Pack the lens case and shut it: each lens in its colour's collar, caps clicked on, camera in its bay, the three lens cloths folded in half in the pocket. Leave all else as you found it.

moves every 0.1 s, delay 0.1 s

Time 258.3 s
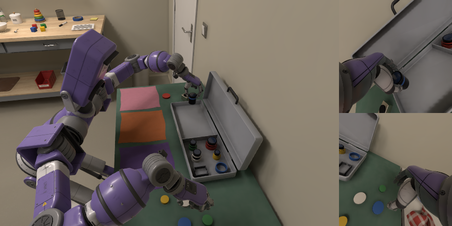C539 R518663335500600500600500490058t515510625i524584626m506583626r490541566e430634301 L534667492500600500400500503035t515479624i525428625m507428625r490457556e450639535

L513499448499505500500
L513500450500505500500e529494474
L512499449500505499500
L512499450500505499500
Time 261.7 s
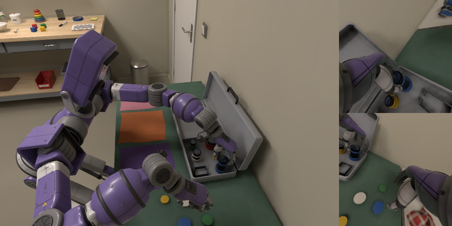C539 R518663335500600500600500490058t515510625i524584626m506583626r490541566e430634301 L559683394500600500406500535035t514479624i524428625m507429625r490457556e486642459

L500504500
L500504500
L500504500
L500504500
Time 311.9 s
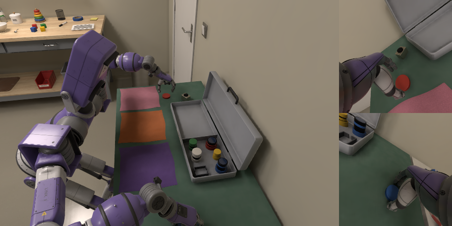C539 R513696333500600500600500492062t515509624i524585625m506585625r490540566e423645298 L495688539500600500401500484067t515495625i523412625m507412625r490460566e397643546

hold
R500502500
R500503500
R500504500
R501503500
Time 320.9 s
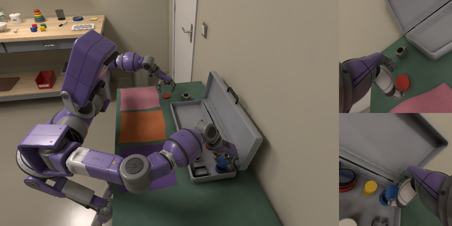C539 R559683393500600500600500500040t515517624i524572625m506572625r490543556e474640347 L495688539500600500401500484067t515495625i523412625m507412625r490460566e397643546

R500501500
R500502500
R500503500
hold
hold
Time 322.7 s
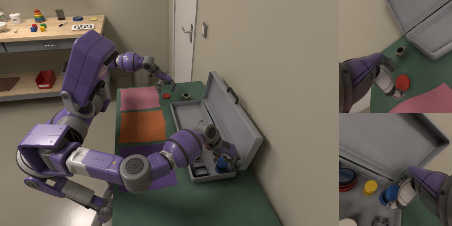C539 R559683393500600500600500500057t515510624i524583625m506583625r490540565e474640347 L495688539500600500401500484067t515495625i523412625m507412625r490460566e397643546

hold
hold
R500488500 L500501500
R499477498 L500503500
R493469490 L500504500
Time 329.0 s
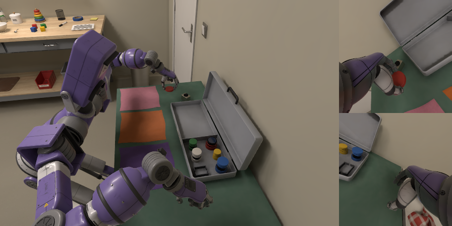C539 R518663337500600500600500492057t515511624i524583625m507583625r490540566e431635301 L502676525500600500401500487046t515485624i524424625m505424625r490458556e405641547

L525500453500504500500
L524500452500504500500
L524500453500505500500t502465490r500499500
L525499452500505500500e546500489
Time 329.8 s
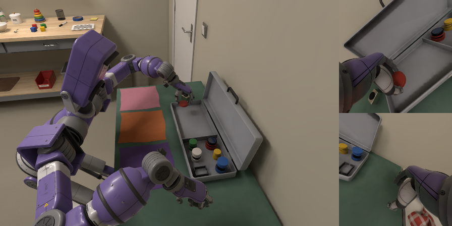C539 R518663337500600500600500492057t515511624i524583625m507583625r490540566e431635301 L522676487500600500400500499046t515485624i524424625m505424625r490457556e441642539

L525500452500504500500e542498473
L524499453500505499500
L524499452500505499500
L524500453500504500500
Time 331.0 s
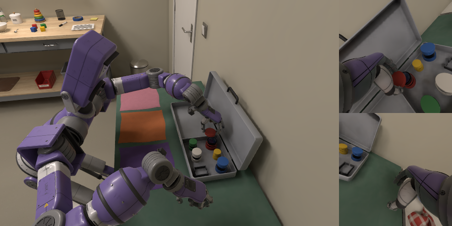C539 R518663337500600500600500492057t515511624i524583625m507583625r490540566e431635301 L551678429499600500402499517046t515485624i524424625m505424625r490457556e483641493

L503520495499501499500
L500514500
L500505501
hold
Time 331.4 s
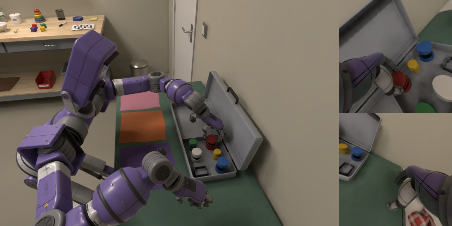C539 R518663337500600500600500492057t515511624i524583625m507583625r490540566e431635301 L552683427500600500402500518046t515485624i524424625m505424625r490457556e483644492

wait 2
Lt503462489i498521495m501519494
L501501500t504460488
L502502500t504460487i497522494m500520493
L502503500
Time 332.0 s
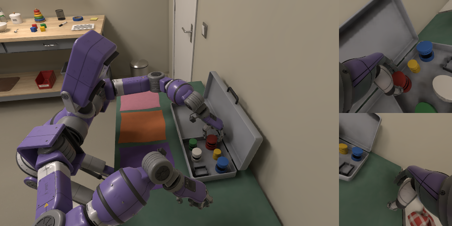C539 R518663337500600500600500492057t515511624i524583625m507583625r490540566e431635301 L552683428500600500402500518046t514485624i524424625m507424625r490457556e483645493

L501503501
L500503501
L500503500
L500504499
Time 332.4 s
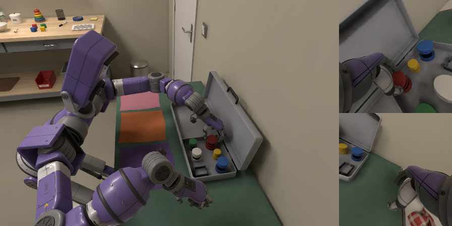C539 R518663337500600500600500492057t515511624i524583625m507583625r490540566e431635301 L553685428500600500402500518046t515485624i523424625m506424625r490457556e483645493

L500504500
L500504500
L500503500e500497500
L500504500
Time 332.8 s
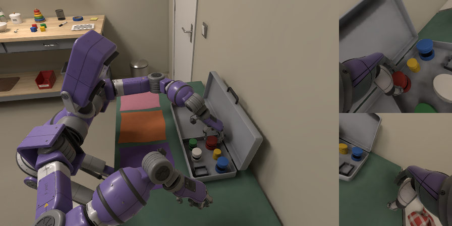C539 R518663337500600500600500492057t515511624i524583625m507583625r490540566e431635301 L553686428500600500402500518046t515485624i523424625m506424625r490457556e483646493

L500505500
L500507500
L499508500
L499509501
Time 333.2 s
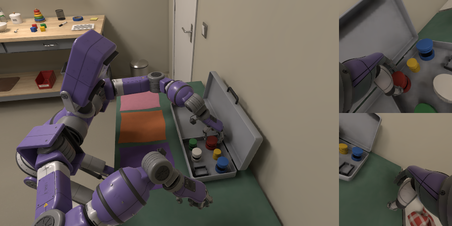C539 R518663337500600500600500492057t515511624i524583625m507583625r490540566e431635301 L553686428501600499402501518046t514485624i523425625m506424625r490457556e483645493

L500510501
L500510501501499501500
L500510501
Lt505459487i498520496m500518495
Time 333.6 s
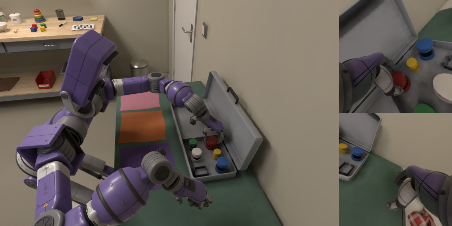C539 R518663337500600500600500492057t515511624i524583625m507583625r490540566e431635301 L553687427501600499402501518045t514485624i523425625m506425624r490457556e483646492

L499510501
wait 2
L500508501
L500505501
L500503501
L500500501
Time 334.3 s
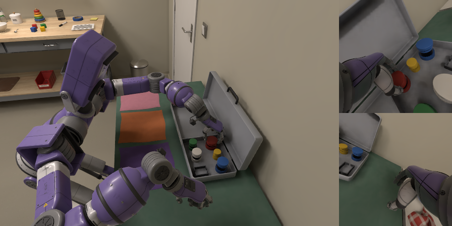C539 R518663337500600500600500492057t515511624i524583625m507583625r490540566e431635301 L553687427501600500402501518045t515485624i523425625m507424625r490457556e483646493

L499498501
L499496500
hold
Li498522494
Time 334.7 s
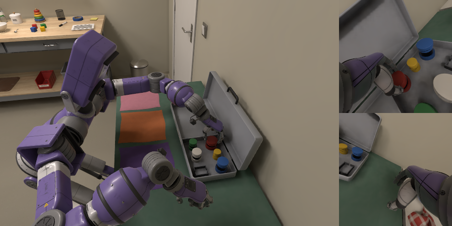C539 R518663337500600500600500492057t515511624i524583625m507583625r490540566e431635301 L553686428500600500402500517045t515484624i523424626m507424625r490457556e483645492

hold
hold
hold
L500500500
L500502500
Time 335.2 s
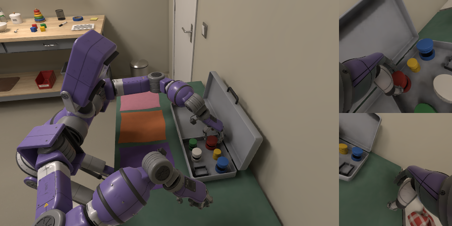C539 R518663337500600500600500492057t515511624i524583625m507583625r490540566e431635301 L553686428500600500402500517045t515484624i524424625m507424625r490457556e483645492

hold
L499502500
hold
hold
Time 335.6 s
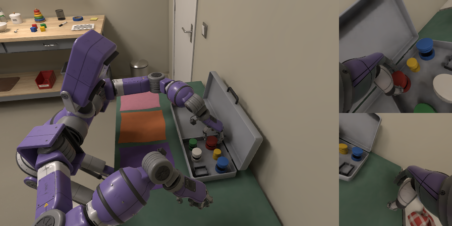C539 R518663337500600500600500492057t515511624i524583625m507583625r490540566e431635301 L553687428500600500402500517045t515484624i524424625m507424625r490457556e483645492

hold
Lt501479496i499511498m499510497
Lt500499500i500501500m500501500
Lt500501500i500499500m500499500
Lt500501500i500499500m501499500
Lt500501500i500498500m500498500
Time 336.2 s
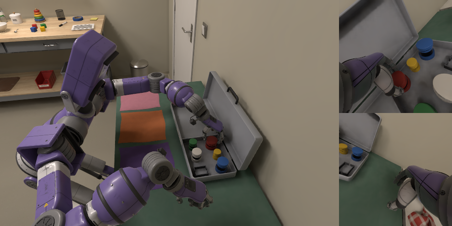C539 R518663337500600500600500492057t515511624i524583625m507583625r490540566e431635301 L553687428500600500402500517050t515487624i524423625m507422625r490457556e483645492

Lt500501500i500497500m500497500
Lt500507499i500492500m500492500r500502504
Li500494500m500494500r500501505
Lt500503500r500501505
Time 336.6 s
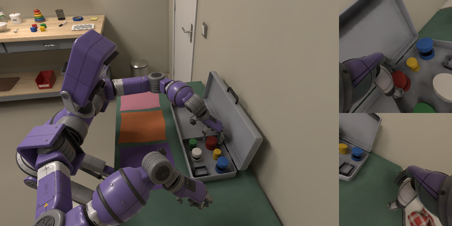C539 R518663337500600500600500492057t515511624i524583625m507583625r490540566e431635301 L553687428500600500402500517060t515492624i524417626m507416625r490458558e483645492

Lt500499501r500501505
Lr500501504
Lt500498500r500501503
Lr500501502
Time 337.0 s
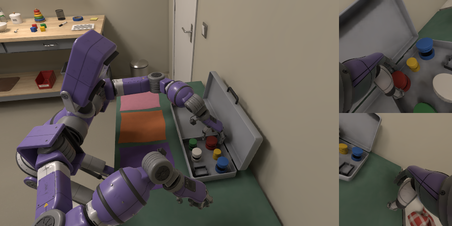C539 R518663337500600500600500492057t515511624i524583625m507583625r490540566e431635301 L553687428500600500402500517061t515491624i524415625m507415625r490460566e483645492

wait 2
L500488500
L500476503500501500500
L497471514500503500500
L493475528500505500500
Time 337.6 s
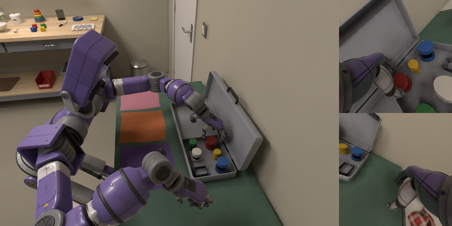C539 R518663337500600500600500492057t515511624i524583625m507583625r490540566e431635301 L553682428500600500402500518061t515491624i524415625m507415625r490460566e483643492

L490484540500507500500e485494536
L488493547500509500500e479498543
L487499549500510501500
L487500549499510501500
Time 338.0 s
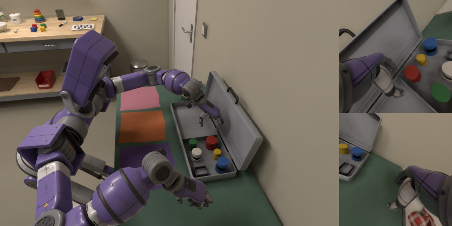C539 R518663337500600500600500492057t515511624i524583625m507583625r490540566e431635301 L549675443501600500404500527061t515491624i524415625m507415625r490460566e477641506

L487500550500509501500
L487500550500509500500
L487499550500510500500
L487499550500510501500e472500527
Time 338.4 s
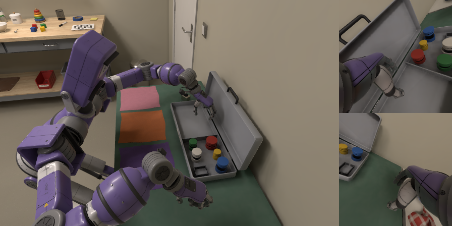C539 R518663337500600500600500492057t515511624i524583625m507583625r490540566e431635301 L543675465501600500409501541061t515491624i524415625m507415625r490460566e464644524

L488499551500509501500e474499523
L488499550500509501500e473501521
L487500548500509500500e476500518
L487500550500510500500
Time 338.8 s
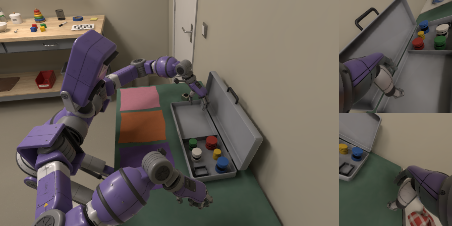C539 R518663337500600500600500492057t515511624i524583625m507583625r490540566e431635301 L539675483500600500414500552061t515491624i524415625m507415625r490460566e455644531

L487499550500510500500
L487499551500510501500
L487500550500509501500
L488500549500509500500
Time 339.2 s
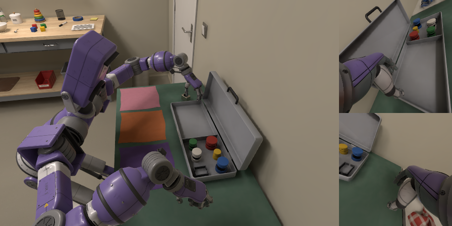C539 R518663337500600500600500492057t515511624i524583625m507583625r490540566e431635301 L533674504500600500422500563061t515491624i524415625m507415625r490460566e447644537

L488500548500509500500
L488502548501509500500
L491513536501507500500
L494525524501505500500
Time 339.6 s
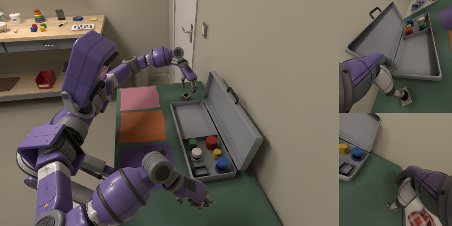C539 R518663337500600500600500492057t515511624i524583625m507583625r490540566e431635301 L528674524500600499431500572061t515491624i524415625m507415625r490460566e443644539

L497530511
L499524504e497501502
L500514500e498500501
hold
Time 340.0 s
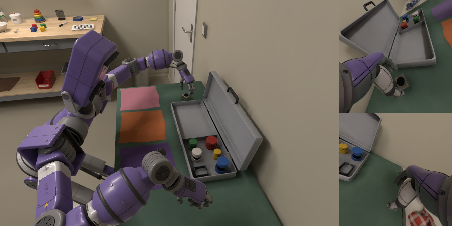C539 R518663337500600500600500492057t515511624i524583625m507583625r490540566e431635301 L527685530500600500435500576061t515491624i524415625m507415625r490460566e442646539

hold
hold
L500501500
L501503499
L501505499
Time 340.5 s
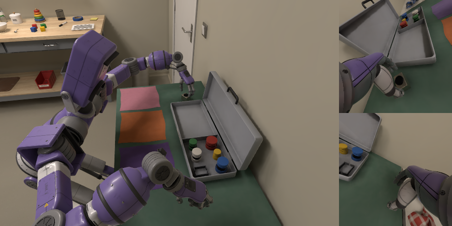C539 R518663337500600500600500492057t515511624i524583625m507583625r490540566e431635301 L527686530500600500434500575061t515491624i524415625m507415625r490460566e442646539

L501505499
L500505500
L500505500
L500506500
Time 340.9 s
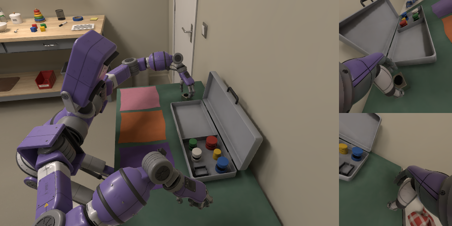C539 R518663337500600500600500492057t515511624i524583625m507583625r490540566e431635301 L527688530500600500434500575061t515491624i524415625m507415625r490460566e442647539

L500505500
L500505500
L500505501
L500506500
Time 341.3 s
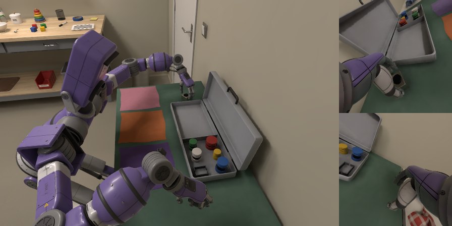C539 R518663337500600500600500492057t515511624i524583625m507583625r490540566e431635301 L527690530500600500434500575061t515491624i524415625m507415625r490460566e441647539

L500506500
L500504500
hold
hold
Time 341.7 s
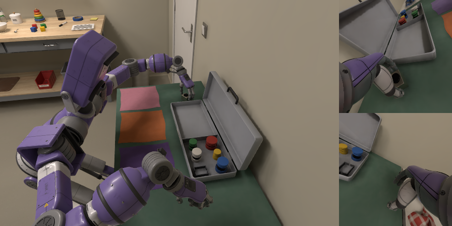C539 R518663337500600500600500492057t515511624i524583625m507583625r490540566e431635301 L527692530500600500434500575061t515491624i524415625m507415625r490460566e441648539

Lt500497500i500503500m499503500
Lt500494500i500505500m499505500
Li500505500m500505500
Lt500495500i500505500m500505500
Lt500496500i500505500m500505500
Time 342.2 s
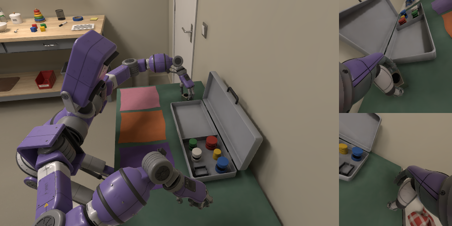C539 R518663337500600500600500492057t515511624i524583625m507583625r490540566e431635301 L527692530500600500434500575052t515487624i524420625m506419625r490460566e441648539

Lt500496500i500505500m500505500
Li499502500m500502500
Lt501486498i499506499m500505498r500499498
Lt502476495i499511498m500510497r500500497
Lt502474495i499512498m500511497r500500497
Lt502473494i499514498m500513497r500500497
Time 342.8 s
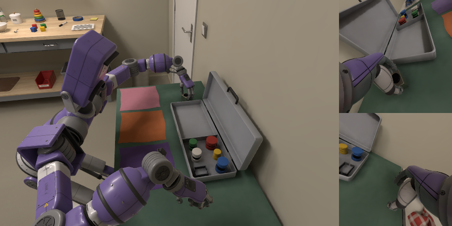C539 R518663337500600500600500492057t515511624i524583625m507583625r490540566e431635301 L527692530500600500434500575045t515483624i524423625m506423625r490459564e441648539

Lr500500497
Lr500500497
Lr500500497
hold
